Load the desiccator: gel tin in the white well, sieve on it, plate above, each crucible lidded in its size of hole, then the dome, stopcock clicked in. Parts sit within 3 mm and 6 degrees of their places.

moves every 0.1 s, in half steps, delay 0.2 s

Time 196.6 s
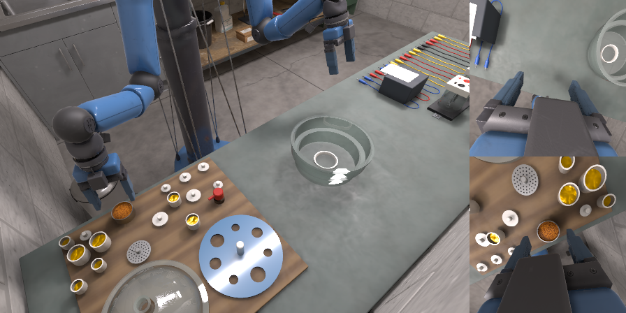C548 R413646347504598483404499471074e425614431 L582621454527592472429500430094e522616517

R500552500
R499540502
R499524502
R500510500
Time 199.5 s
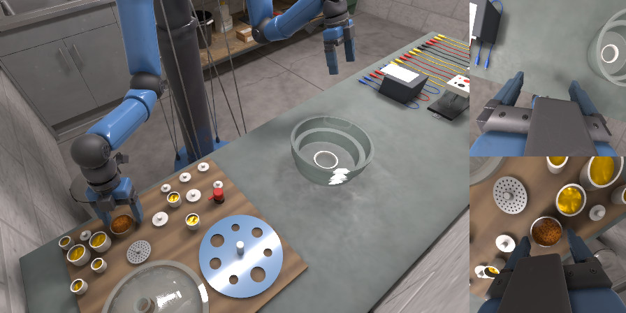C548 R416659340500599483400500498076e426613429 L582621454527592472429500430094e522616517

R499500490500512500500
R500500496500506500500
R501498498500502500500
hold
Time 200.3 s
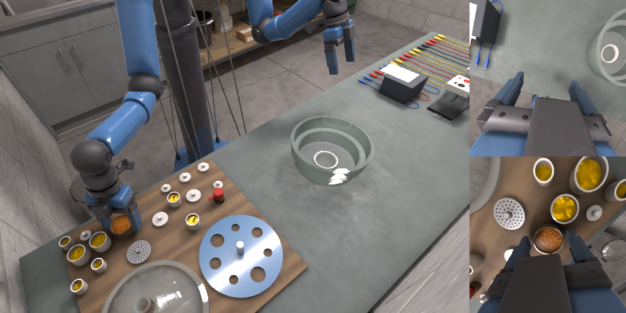C548 R416659337497599484401500514076e427612425 L582621454527592472429500430094e522616517

hold
hold
hold
hold
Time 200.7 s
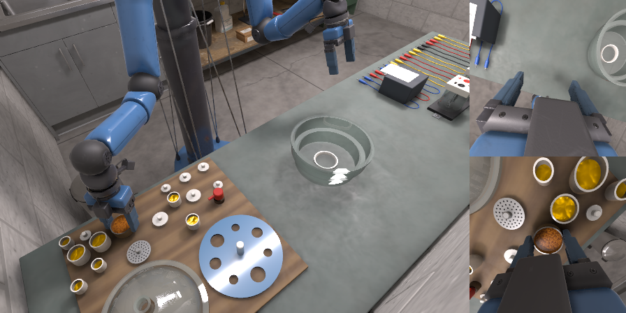C548 R416659337497599484401500514057e427612425 L582621454527592472429500430094e522616517

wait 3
R500478500
R503454502
R524434507500496500500
R548428517500492500500
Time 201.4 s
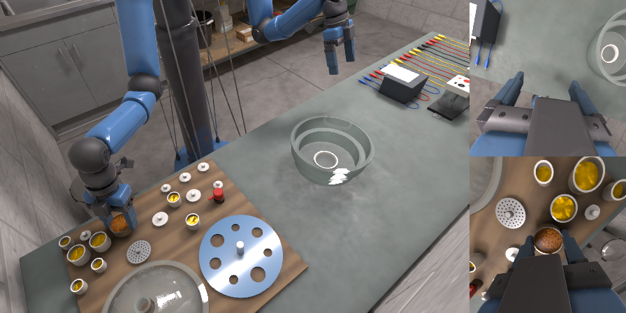C548 R416656337497599483401500514057e427612425 L582621454527592472429500430094e522616517

R575442527500488500500
R594464534501484498500
R604478537501482498500
R606484538500482500500
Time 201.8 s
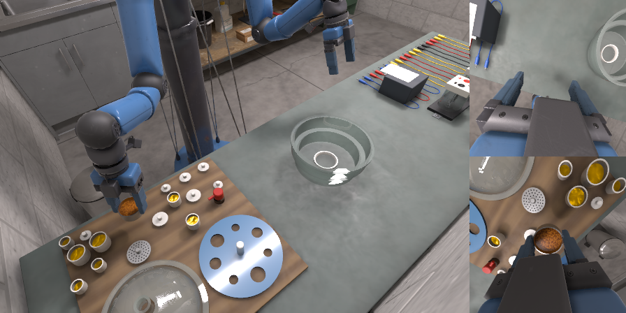C548 R428643341499598483400500508057e429612425 L582621454527592472429500430094e522616517

R606486538500482500500
R606486538501482498500
R607486539501482498500
R607486539501482498500
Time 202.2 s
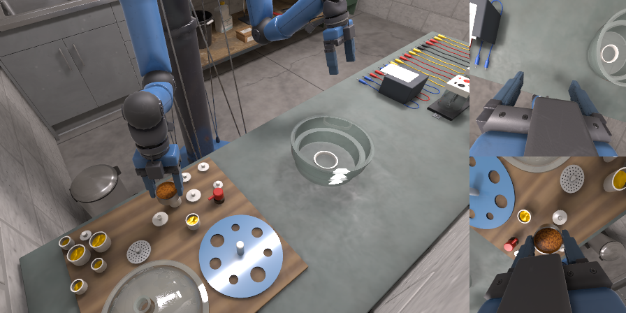C548 R451639349501598483400500494057e435614430 L582621454527592472429500430094e522616517

R607486536501482498500
R607484536498482499500
R607484536498482499500
R607486536499482497500
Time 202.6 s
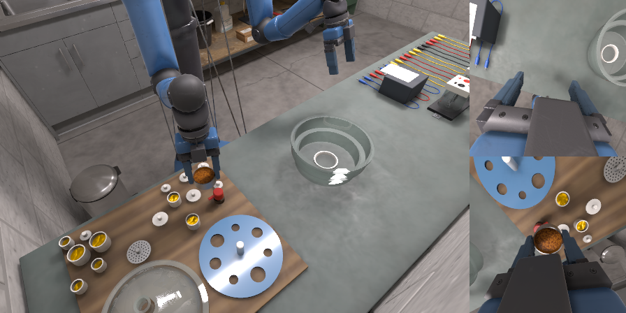C548 R474636357503598483402500481057e441614432 L582621454527592472429500430094e522616517

R606486538499482497500
R607486539499482497500
R607484539501482498500
R606484538501484498500
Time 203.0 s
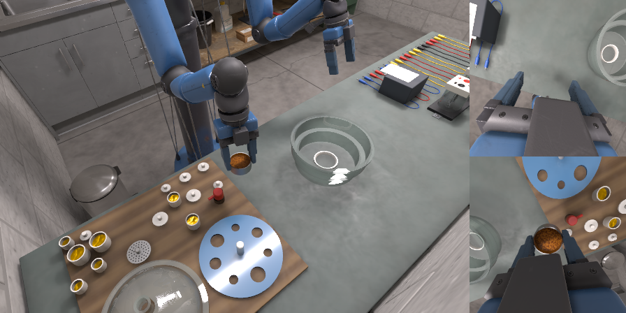C548 R498633366506598482405500468057e449613432 L582621454527592472429500430094e522616517

R606486538502484501500
R604486537503482502500
R604488537502482501500
R605492540500482500500
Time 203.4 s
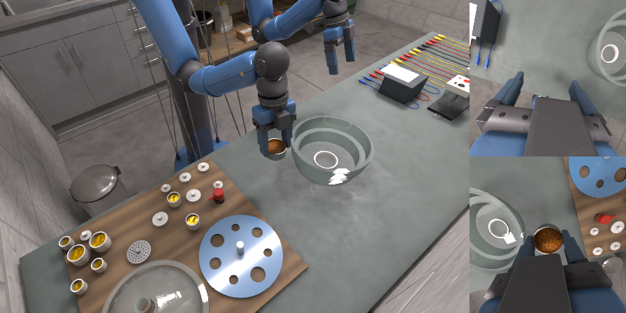C548 R521630374508598484410500456057e461609430 L582621454527592472429500430094e522616517

R605500540501482498500
R604510537501482498500
R595532532501484498500
R583552529498486499500
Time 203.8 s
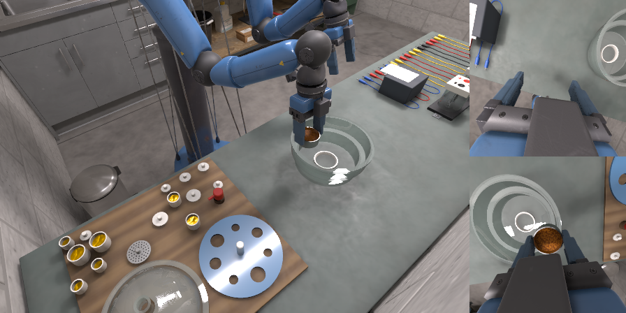C548 R544629382509599486417500444057e474602429 L582621454527592472429500430094e522616517

R558562521499490497500
R532562512499494497500
R511550504
R502532501
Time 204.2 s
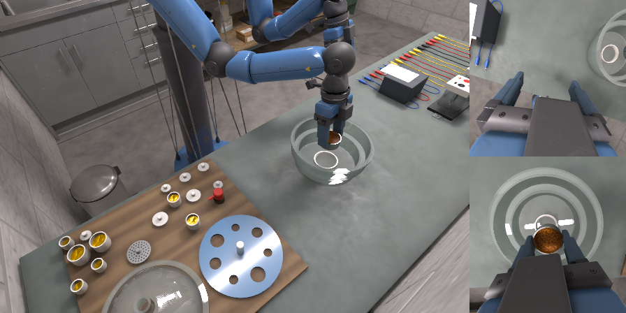C548 R560640388510599487422500437057e483596431 L582622454527592472429500430094e522616517

R498516499
hold
hold
hold
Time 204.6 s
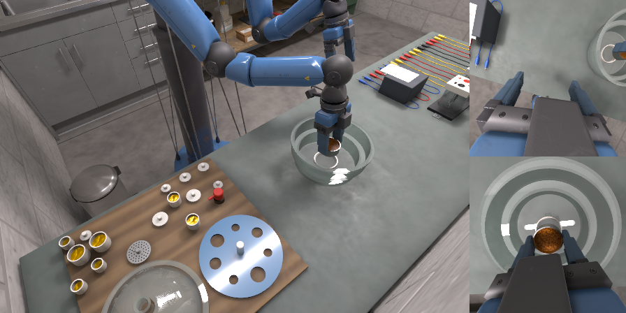C548 R561647388511599487423500436057e483597431 L582621454527592472429500430094e522616517

hold
R500514500
R501530498
R498538499
R498538499
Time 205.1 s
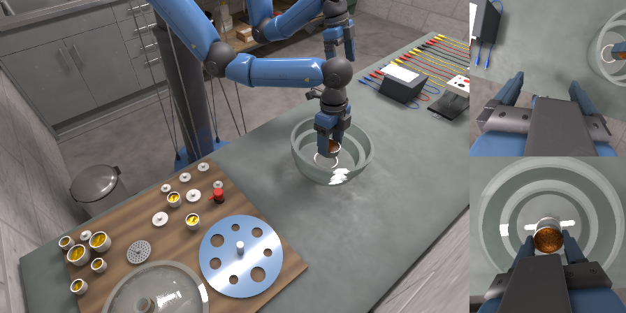C548 R561649388511599487423500436057e483597431 L582621454527592472429500430094e522616517

R500534500
R500528500
R500518500
R499510502
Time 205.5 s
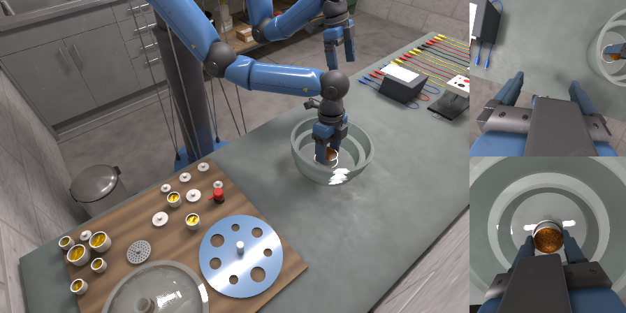C548 R561657388511599487423500436057e483597431 L582621454527592472429500430094e522616517

R500504500
hold
hold
R500500500500500500511
hold
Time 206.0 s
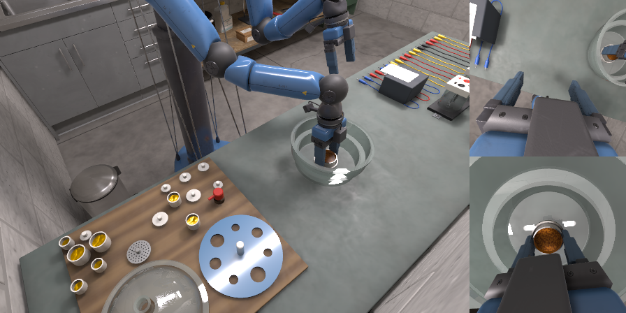C548 R561659388511599487423500436057e483597431 L582621454527592472429500430094e522616517

hold
hold
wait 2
R499488502
R499466502
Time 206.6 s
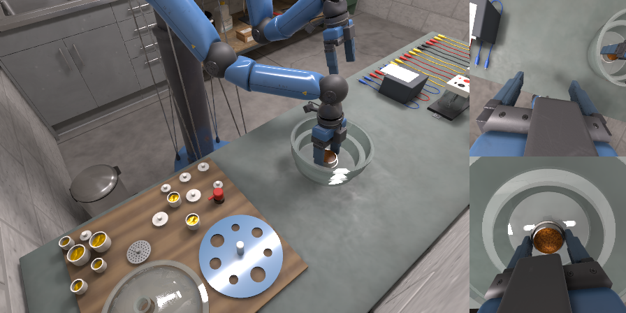C548 R561659388511599487423500436068e483597431 L582622454527592472429500430094e522616517

R497438498
R490414494
R475404487
R459406480
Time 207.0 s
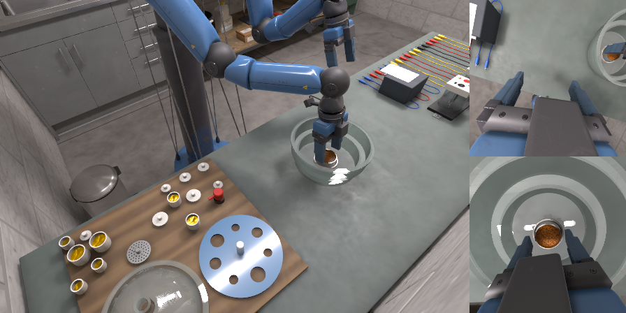C548 R561652388511598487423500436068e482597431 L582622454527592472429500430094e522616517

R440418468
R424434459
R411452453502502501460
R406468450
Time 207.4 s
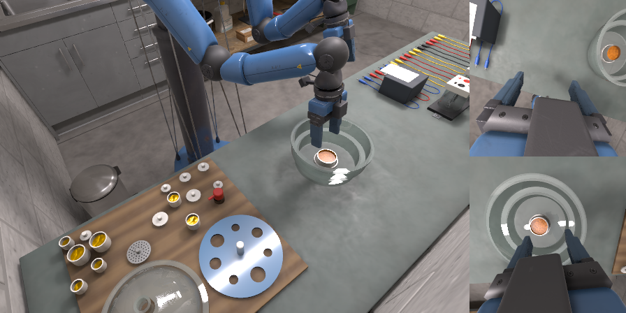C548 R552632384512598487423500436068e479599429 L582622454527592472429500430094e522616517

R403482448499502502500
R402492446495502497500
R402500446493500496500
R401506447497500498500
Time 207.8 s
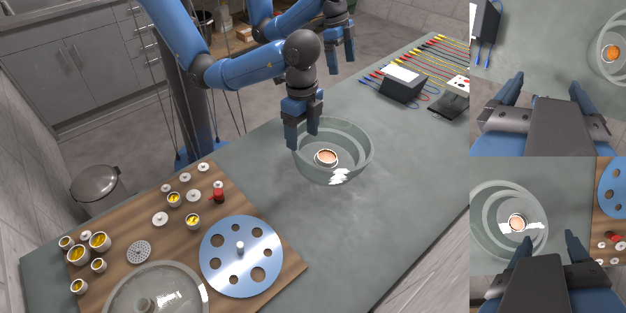C548 R532624373511598487422501437062e470603425 L582621454527592472428500430094e522616517

R400512449
R400516449501502503500
R402520450501502505500
R403522451504502505500
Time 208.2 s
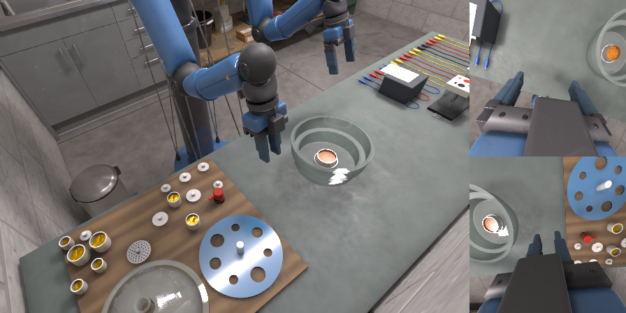C548 R511625362514598484422501437028e458607424 L582621454527592472428500430094e522616517

R403524451
R403524451502502504500
R403524451
R404522449
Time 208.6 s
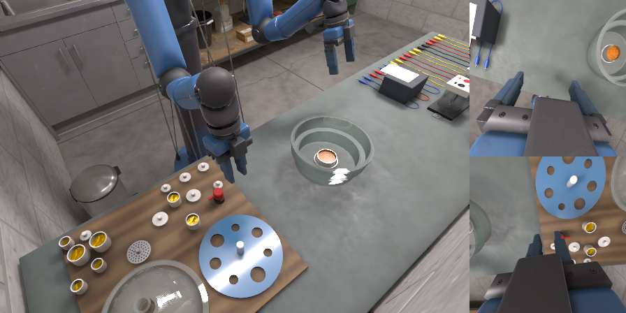C548 R489630351512598486421501438028e449609422 L582621454527592472429500430094e522616517

R403522451
R404522449
R404522449
R404524449500502500500
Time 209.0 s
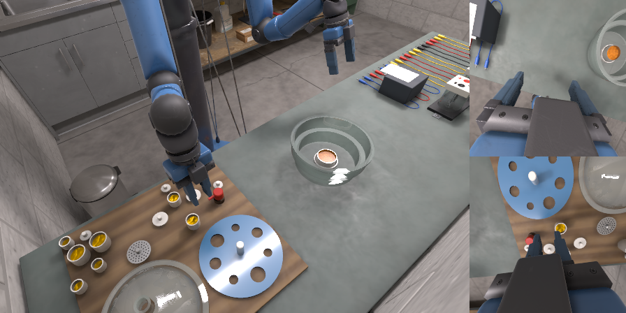C548 R468636340510599487421500439028e442609418 L582621454527592472428500430094e522616517

R405524452
R405524452499502502500
R415526456
R429526462
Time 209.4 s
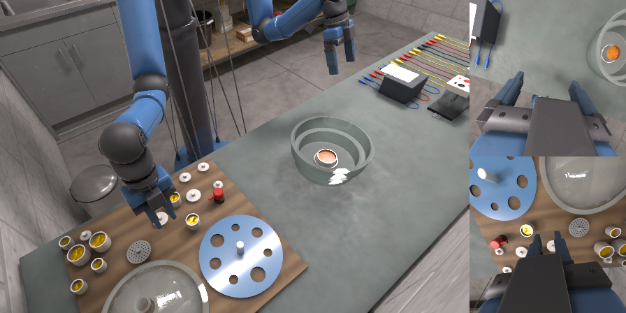C548 R447641329511599488421501439028e434606412 L582621454527592472428500430094e522616517

R450524474
R473522486
R490514494
hold
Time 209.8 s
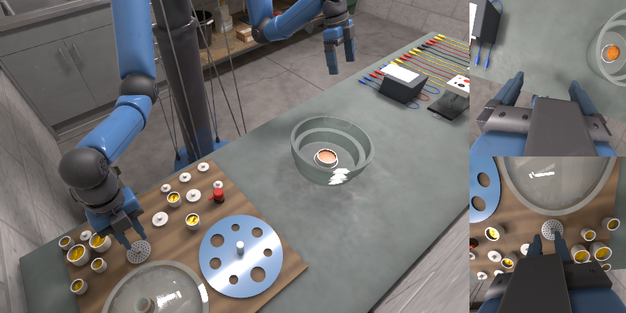C548 R431647320510599487420501440028e428603407 L582621454527592472428500430094e522616517

R500500500
hold
hold
hold
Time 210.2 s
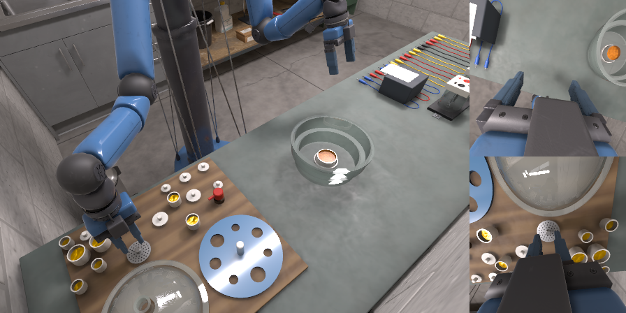C548 R430649320510599487420500440028e428603406 L582621454527592472429500430094e522616517

R499514502
R499530502
R499540502
R500540500
R500530500
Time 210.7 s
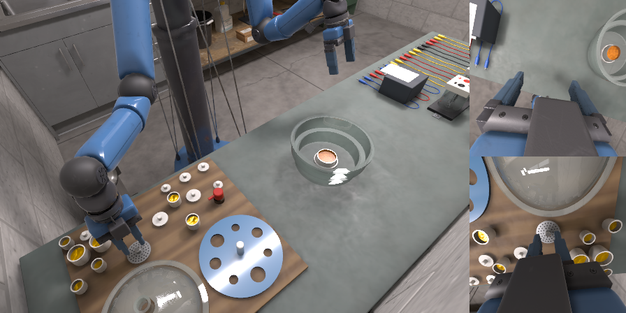C548 R430652320510599487420500440028e428603407 L582621454527592472429500430094e522616517

R500518500
hold
R501502503
R499500502500500500480
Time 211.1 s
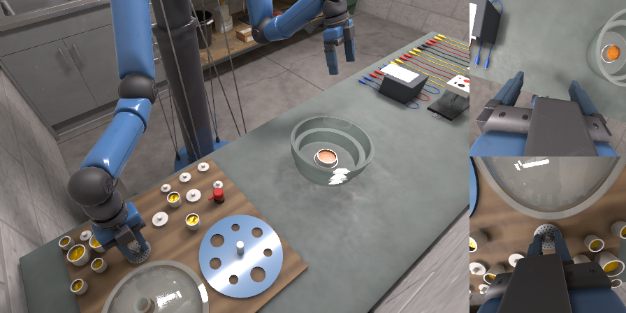C548 R429659320510599487420500440028e428603407 L582621454527592472429500430094e522616517

R500500500
hold
hold
hold
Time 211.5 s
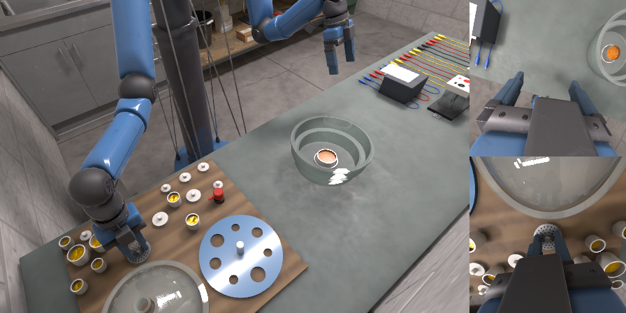C548 R429659320510599487420500440028e428603407 L582621454527592472429500430094e522616517

hold
hold
R500498500500500500495
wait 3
R499480502
R505458503
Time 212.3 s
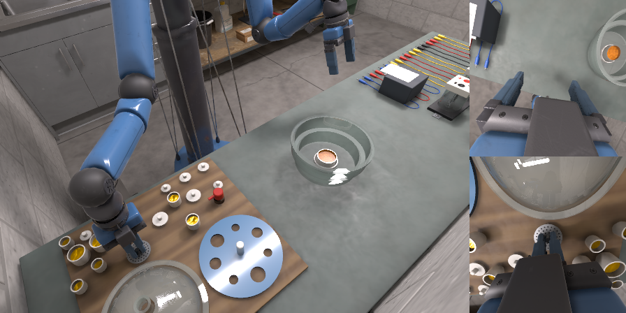C548 R430659320510599487420500440012e428603407 L582621454527592472429500430094e522616517

R530446516
R557446530
R576456541
R587468546
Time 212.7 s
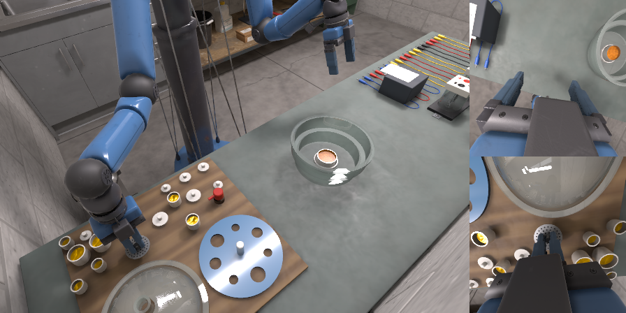C548 R432652321510599487420500440012e429604408 L582621454527592472429500430094e522616517

R592480549
R594484550501498498500
R594484550
R592484549
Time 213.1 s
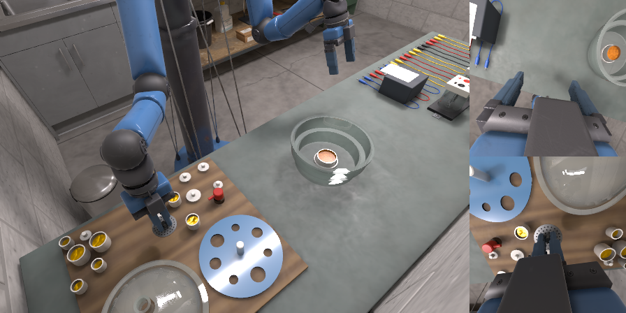C548 R450644330509599487420499440012e435608415 L582622454527592472429500430094e522616517

R592484549
R592484549
R592484549500498500500
R592486549
